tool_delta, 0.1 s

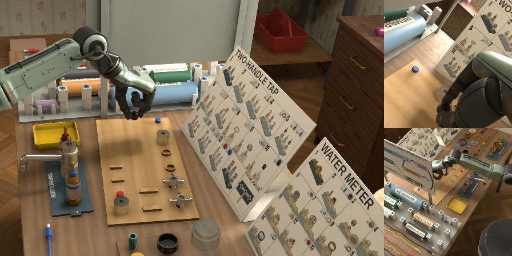R -83 817 1293, 1 100 1, 92 -1 39, 4, tips 19 40 148, 21 73 150, 8 53 77, -14 51 68. Base. Camera 929, 5 55 83, 100 -9 0

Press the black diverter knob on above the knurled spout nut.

R476458479501500501496t501507498i501494498m500500500r500500499 B500500500
